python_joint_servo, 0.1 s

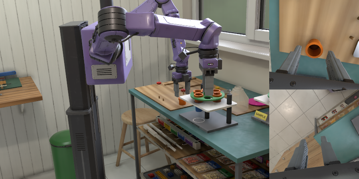R joints 155 62 23 111 -39 -93 54, 455 -355 266, 0 -1 -100, -6 100 0, 32. L joints 133 20 15 125 -64 -30 13, 383 209 70, 0 0 -100, 87 49 0, 57. Torso joints 725. Base. Camera 324 -1486 634, -11 95 -30, 99 10 -7
right.servo_j([2.714, 1.075, 0.409, 1.934, -0.686, -1.627, 0.947])
right.gripper.move(0.032)
left.servo_j([2.313, 0.354, 0.266, 2.189, -1.115, -0.531, 0.220])
left.gripper.move(0.057)
torso.move(0.725)
base.move(0.000, 0.000, 0.000)

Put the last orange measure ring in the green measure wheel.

left.servo_j([2.267, 0.321, 0.254, 2.165, -1.158, -0.484, 0.244])
